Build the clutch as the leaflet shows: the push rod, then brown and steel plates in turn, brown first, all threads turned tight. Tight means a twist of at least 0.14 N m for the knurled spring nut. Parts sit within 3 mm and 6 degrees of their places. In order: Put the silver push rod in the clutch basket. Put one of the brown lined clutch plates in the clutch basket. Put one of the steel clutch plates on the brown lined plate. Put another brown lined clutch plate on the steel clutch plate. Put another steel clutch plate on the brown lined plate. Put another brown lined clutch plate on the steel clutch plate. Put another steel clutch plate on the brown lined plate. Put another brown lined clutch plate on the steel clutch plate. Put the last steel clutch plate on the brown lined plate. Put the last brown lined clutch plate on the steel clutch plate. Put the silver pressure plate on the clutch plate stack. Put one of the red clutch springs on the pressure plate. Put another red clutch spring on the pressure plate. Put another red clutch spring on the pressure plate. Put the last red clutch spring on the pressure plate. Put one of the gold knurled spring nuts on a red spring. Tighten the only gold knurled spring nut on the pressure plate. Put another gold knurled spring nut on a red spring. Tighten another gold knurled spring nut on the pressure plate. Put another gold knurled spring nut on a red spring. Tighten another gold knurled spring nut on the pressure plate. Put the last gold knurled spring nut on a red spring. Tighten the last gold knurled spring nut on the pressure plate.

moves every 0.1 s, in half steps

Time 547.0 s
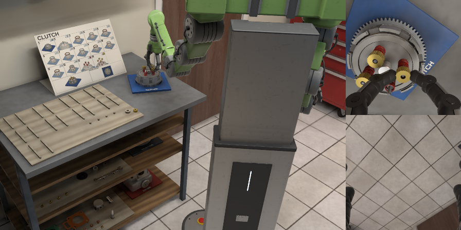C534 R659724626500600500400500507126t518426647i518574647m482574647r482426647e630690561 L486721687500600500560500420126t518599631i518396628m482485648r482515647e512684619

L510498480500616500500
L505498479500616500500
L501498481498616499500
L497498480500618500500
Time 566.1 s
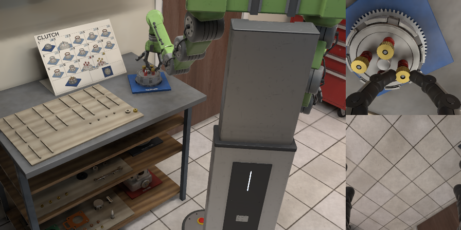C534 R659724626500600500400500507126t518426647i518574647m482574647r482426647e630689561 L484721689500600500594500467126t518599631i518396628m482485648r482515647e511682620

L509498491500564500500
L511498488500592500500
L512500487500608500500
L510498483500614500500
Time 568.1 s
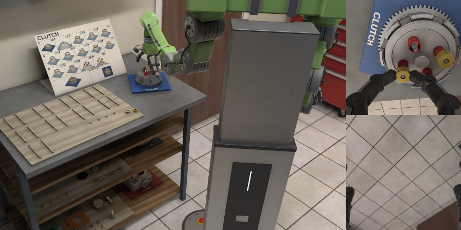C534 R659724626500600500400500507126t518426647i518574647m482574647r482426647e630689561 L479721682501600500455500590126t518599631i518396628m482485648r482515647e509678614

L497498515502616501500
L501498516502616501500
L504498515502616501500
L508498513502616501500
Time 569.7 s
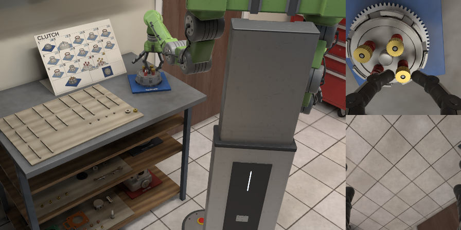C534 R659724626500600500400500507126t518426647i518574647m482574647r482426647e630690561 L483721689501600500600499498126t518599631i518396628m482480647r482520647e511668617

Lm500493499r500507499
Lm500492500r500508500
hold
Lm500496500
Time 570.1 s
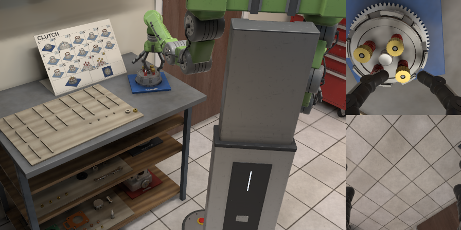C534 R659724626500600500400500507126t518426647i518574647m482574647r482426647e630690561 L483721689501600500600499498126t518599631i518396628m482473647r482527647e511668617

hold
hold
L498488499500488500500
L497478498500472500500
L494480498500460500500
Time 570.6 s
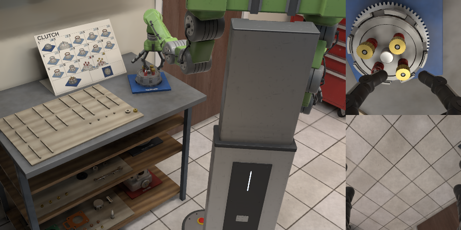C534 R659724626500600500400500507126t518426647i518574647m482574647r482426647e630690561 L482719689500600500600500507126t518599631i518396628m482472647r482528647e511668618

L494490495500452500500
L490498493500426500500
L487500491500400500500
L487500488500386500500
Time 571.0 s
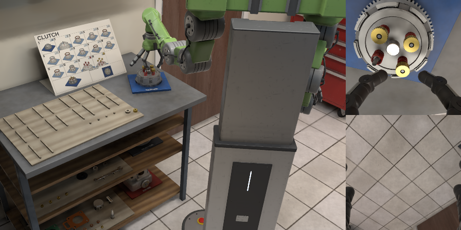C534 R659724626500600500400500507126t518426647i518574647m482574647r482426647e630690561 L480718688500600500584499555126t518599631i518396628m482472647r482528647e510669618

L487498483500384500500
L491498481500384500500
L496498482498384499500
L501500481498384499500
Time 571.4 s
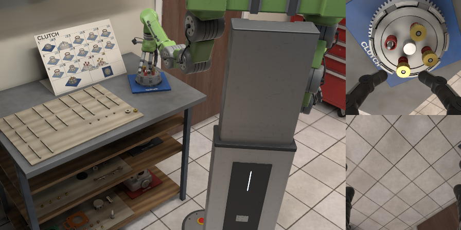C534 R659724626500600500400500507126t518426647i518574647m482574647r482426647e630690561 L478718685500600501527499596126t518599631i518396628m482472647r482528647e509673616

L502498480497384500500
L507498480499384502500
L510498483500384500500
L513498485500384500500
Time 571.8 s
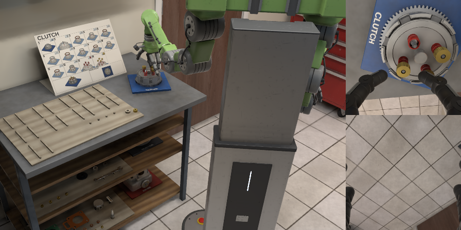C534 R659724626500600500400500507126t518426647i518574647m482574647r482426647e630690561 L479718681500600501438500579126t518599631i518396628m482472647r482528647e510677614

L514498488498384499500
L516500492498384499500
L518500496500384500500
L518498499500384500500
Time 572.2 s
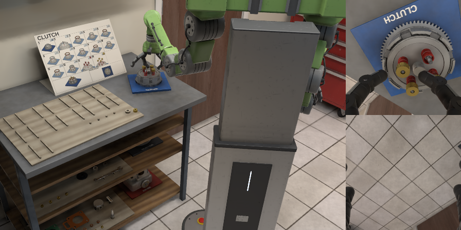C534 R659724626500600500400500507126t518426647i518574647m482574647r482426647e630690561 L482718680500600500400500507126t518599631i518396628m482472647r482528647e511681613

L519498501500384500500
L516498505498384499500
L514498508498384499500
L512498511500384500500
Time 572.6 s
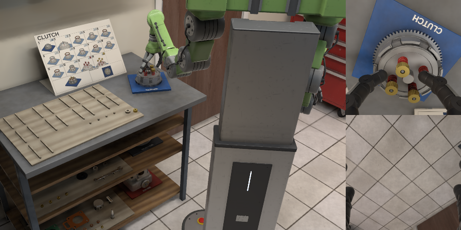C534 R659724626500600500400500507126t518426647i518574647m482574647r482426647e630690561 L486718681500600500427500431126t518599631i518396628m482472647r482528647e512683614

L511498513500384500500
L507498515501384498500
L504498515500384500500
L499498514500384500500
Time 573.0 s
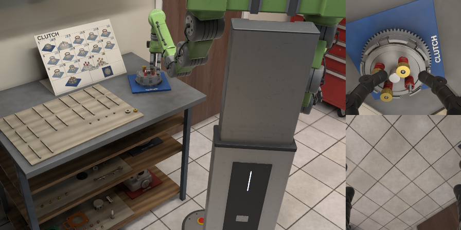C534 R659724626500600500400500507126t518426647i518574647m482574647r482426647e630690561 L487718684500600500501500400126t518599631i518396628m482472647r482528647e512683617

L495496514500384500500
L492498511502382501500
L490498510502386501500
L490500507500398500500
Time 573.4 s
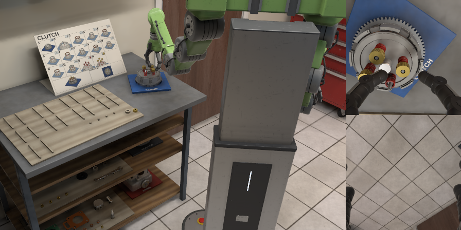C534 R659724626500600500400500507126t518426647i518574647m482574647r482426647e630690561 L486718687500600500574500433126t518599631i518396628m482472647r482528647e511682620

L491502506500416500500
L494510501502448501500
L498514499
L500512497
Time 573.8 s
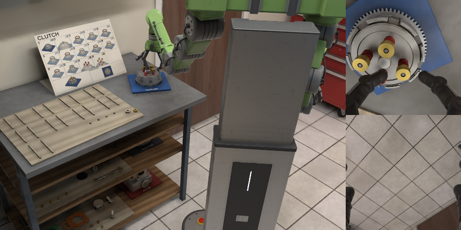C534 R659724626500600500400500507126t518426647i518574647m482574647r482426647e630690561 L484720689500600500595500468126t518599631i518396628m482472647r482528647e511681620

hold
hold
hold
Lm500507501r500493501
hold
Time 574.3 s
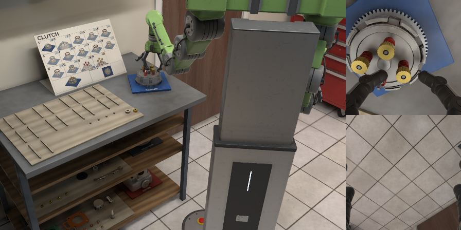C534 R659724626500600500400500507126t518426647i518574647m482574647r482426647e630690561 L484721689500600500595500468126t518599631i518396628m482472647r482528647e511682620

Lm500508501r500493501
Lm500509500r500491500
Lm500509499r500491499
hold
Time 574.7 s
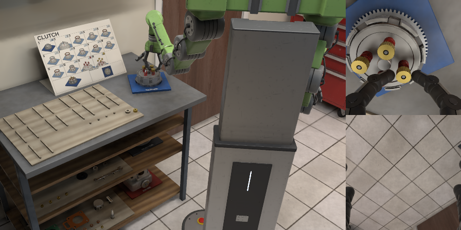C534 R659724626500600500400500507126t518426647i518574647m482574647r482426647e630690561 L484721689500600500595500468126t518599631i518396628m482482648r482519648e511682620

Lr500494498
Lm500506498r500491497
Lm500509497r500488496
Lm500511496
Lm500513495r500488496
Lr500487496
L502496497500504500500m500513495
L506496495500532500500
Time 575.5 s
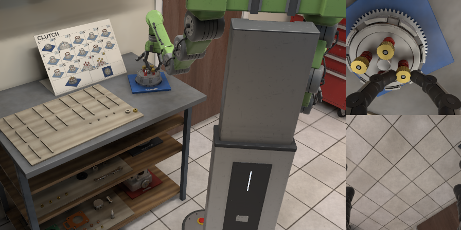C534 R659724626500600500400500507126t518426647i518574647m482574647r482426647e630690561 L484721688500600500594500465126t518599631i518396628m482485647r482516648e511682620

L510498493500564500500
L513498489500592500500
L513496485500608500500
L512496484500616500500
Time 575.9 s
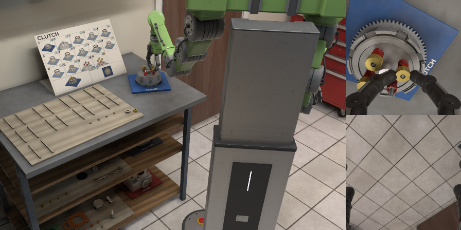C534 R659724626500600500400500507126t518426647i518574647m482574647r482426647e630690561 L486721686500600500552500414126t518599631i518396628m482484647r482515648e512683618

L509498481500618500500
L504498481500618500500
L500498480500616500500
L497498480500616500500
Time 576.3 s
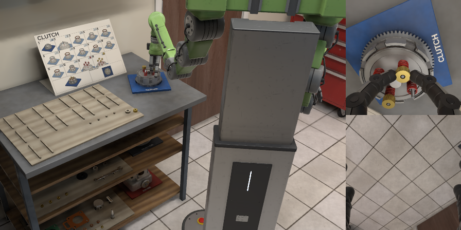C534 R659724626500600500400500507126t518426647i518574647m482574647r482426647e630690561 L487721683500600501472501404126t518599631i518396628m482484647r482515648e513685615

L494498481499616502500
L492498484499618502500
L488498486500616500500
L485496489500616500500
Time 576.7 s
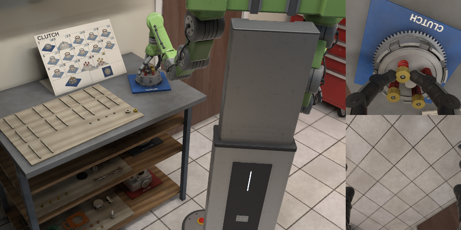C534 R659724626500600500400500507126t518426647i518574647m482574647r482426647e630690561 L485721680501600500410501456126t518599631i518396628m482484647r482515648e512685613

L484496491500618500500
L484498495500618500500
L483498500502616501500
L485496504502616501500
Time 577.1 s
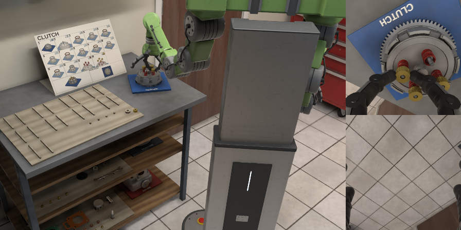C534 R659724626500600500400500507126t518426647i518574647m482574647r482426647e630690561 L481721680501600500407501537126t518599631i518396628m482485647r482515648e511682613

L486496505502616501500
L489496509500616500500
L492496511502616501500
L495496514502616501500e496488512
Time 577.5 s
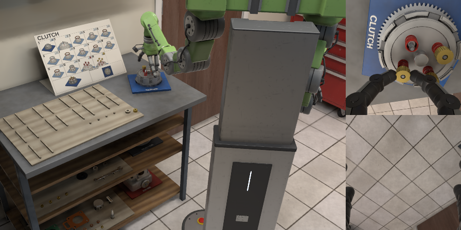C534 R659724626500600500400500507126t518426647i518574647m482574647r482426647e630690561 L479721682501600500455501590126t518599631i518396628m482485647r482516648e509679615

L497496515502616501500e495490514
L499496514502618501500
L504496515502616501500
L508496513500616500500
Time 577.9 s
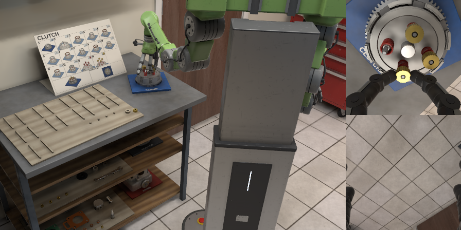C534 R659725626500600500400500507126t518426647i518574647m482574647r482426647e630690561 L479721686500600500536500593126t518599631i518396628m482485647r482516648e509676617

L511496513500616500500
L515498511501618498500
L515496506503614500500
L515496503503602500500
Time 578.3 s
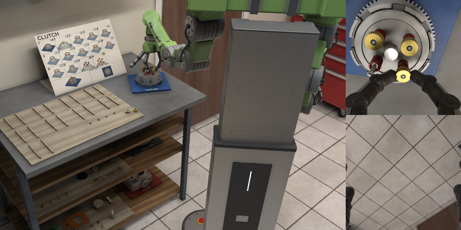C534 R659724626500600500400500507126t518426647i518574647m482574647r482426647e630690561 L481721688500600500596500528126t518599631i518396628m482485647r482516648e510673618

L514496501500584500500
L510496500500552500500
hold
hold
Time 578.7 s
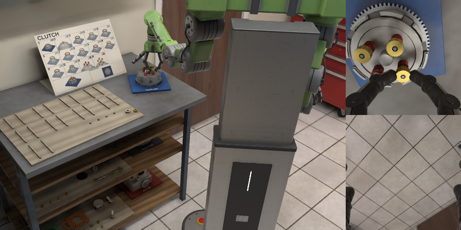C534 R659724626500600500400500507126t518426647i518574647m482574647r482426647e630690561 L483721689500600500600500497126t518599631i518396628m482485647r482515648e511672618

hold
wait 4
Lm500493500r500507500
Lm500494499r500506499
hold
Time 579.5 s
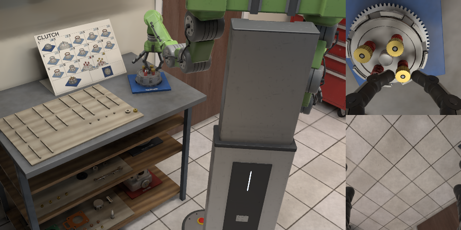C534 R659724626500600500400500507126t518426647i518574647m482574647r482426647e630690561 L483721689500600500600500498126t518599631i518396628m482481647r482519647e511672618

Lm500493499r500507499
L502498497m500492500r500508500
hold
Lr500504500
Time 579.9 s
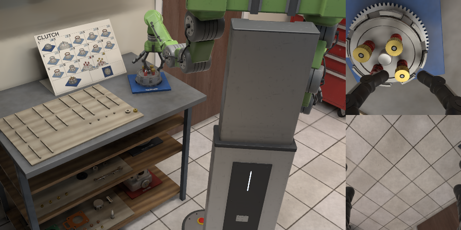C534 R659724626500600500400500507126t518426647i518574647m482574647r482426647e630690561 L483721689500600500600500498126t518599631i518396628m482473646r482527647e511672618

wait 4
L500498497
hold
hold
hold
L500488500500496500500
L498478499500486500500
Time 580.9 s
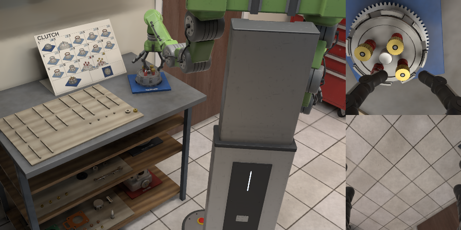C534 R659724626500600500400500507126t518426647i518574647m482574647r482426647e630690561 L483720689500600500600500500126t518599631i518396628m482472646r482528647e511672618

L494480498500464500500
L492490494500440500500
L488498493500412500500
L487498491500392500500
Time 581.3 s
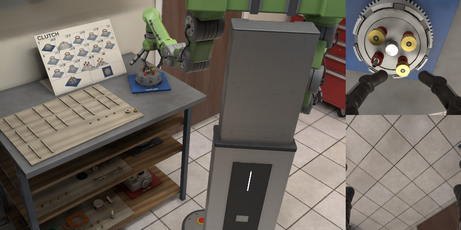C534 R659724626500600500400500507126t518426647i518574647m482574647r482426647e630690561 L481718688500600500593500538126t518599631i518396628m482472646r482528647e510672618

L487498488500382500500
L487498483500378500500
L491500481500378500500
L497498480498380499500
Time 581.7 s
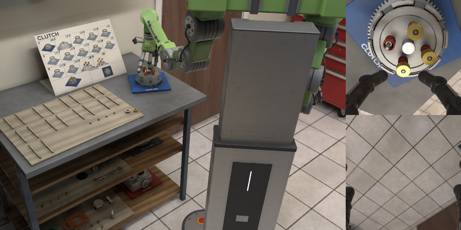C534 R659724626500600500400500507126t518426647i518574647m482574647r482426647e630690561 L478718685500600501522499598126t518599631i518396628m482472646r482528647e509675617

L500498480498380499500
L502498480499382502500
L506502482499394502500
L508504486500412500500
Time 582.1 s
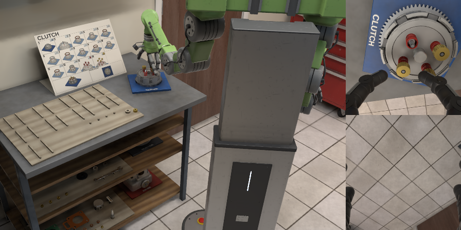C534 R659724626500600500400500507126t518426647i518574647m482574647r482426647e630690561 L479718682500600501446500584126t518599631i518396628m482472646r482528647e509679615

L506512492498448499500
L502516497498480499500
L501510498
L501504498
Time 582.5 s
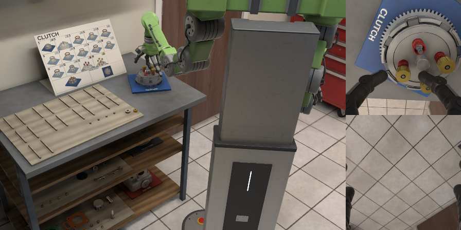C534 R659724626500600500400500507126t518426647i518574647m482574647r482426647e630690561 L479721681500600500433500575126t518599631i518396628m482472646r482528647e510681614

hold
hold
Lm500508501r500492500
Lm500507502r500493501
Lm500507501r500493501
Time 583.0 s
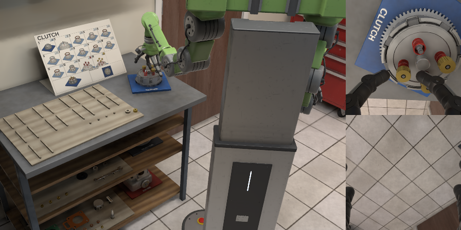C534 R659724626500600500400500507126t518426647i518574647m482574647r482426647e630690561 L480721681500600500434500575126t518599631i518396628m482475647r482525647e510681614

Lm500509500r500492500
Lm500509498r500491499
Lm500507499
Lm500504499r500494499
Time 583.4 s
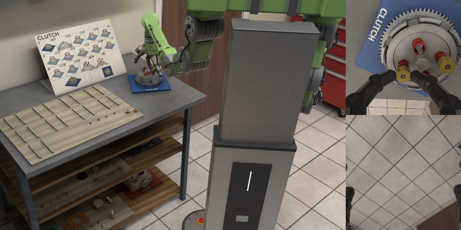C534 R659724626500600500400500507126t518426647i518574647m482574647r482426647e630690561 L479721681500600500434500575126t518599631i518396628m482484648r482516648e510681614

Lm500506499r500492498
Lm500509498r500489497
Lm500511497r500488496
Lm500513495r500487495
hold
L500498497502504501500r500487495
L497498500502528501500
L495498504500556500500
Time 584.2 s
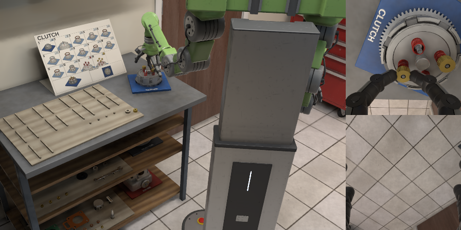C534 R659724626500600500400500507126t518426647i518574647m482574647r482426647e630690561 L479721681500600500439500579126t518599631i518396628m482485647r482516648e510681614

L494498508500580500500
L496498512500592500500
L498498513502598501500
L501498513502600501500
